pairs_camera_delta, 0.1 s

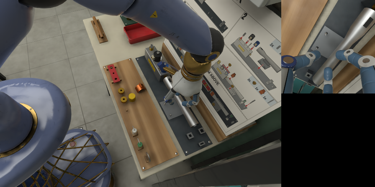R 132 20 587, -5 50 86, 90 -35 26, 34, tips 0 -25 147, 22 12 146, -22 13 147. Base. Camera 593, 2 -50 -87

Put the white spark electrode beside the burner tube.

position x=-44 y=+21 z=-20 rotation rx=+0.1 ry=-2.0 rz=-3.5 grip=-2 thumb thumb_x=+0 thumb_y=+3 thumb_z=+0 index index_x=-3 index_y=-2 index_z=+0 middle middle_x=+3 middle_y=-2 middle_z=+0 | base forward=+0 left=+0 turn_left=+0.0
